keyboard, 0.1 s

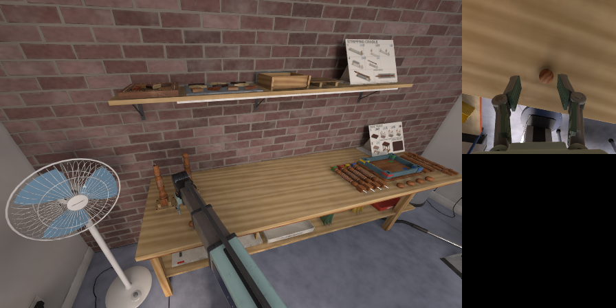R -257 761 681, -5 100 7, 85 0 53, 53. Base. Camera 872, 0 51 86, 100 0 0

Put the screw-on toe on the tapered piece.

> d6 f16 s4 k1 l1
